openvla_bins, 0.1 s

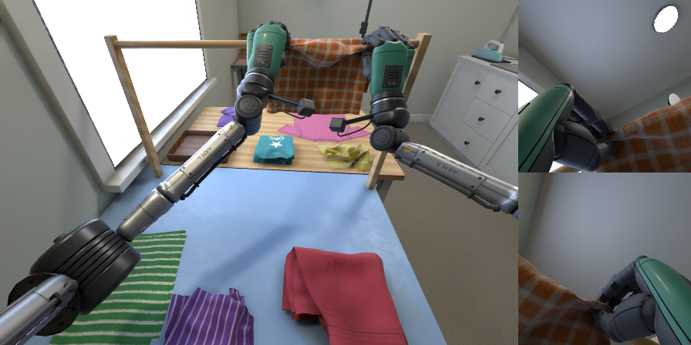R 235 -277 500, -2 -74 67, -1 -67 -74, 0, tips 15 39 123, 20 53 125, 4 53 125, -12 52 121, -27 58 109. L 58 -291 512, 32 -54 78, -1 82 57, 0, tips 14 -34 125, 21 -47 125, 3 -48 126, -12 -47 121, -27 -56 109. Base. Head 6 29. Camera 1286, -2 -80 -60

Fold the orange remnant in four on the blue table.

128 128 128 128 128 128 0 128 128 128 128 128 128 128 128 128 128 128 128 128 128 128 127 129 127 128 128 128 0 128 129 128 128 127 128 128 127 129 128 128 128 128 128 128 128 128 128 128 128
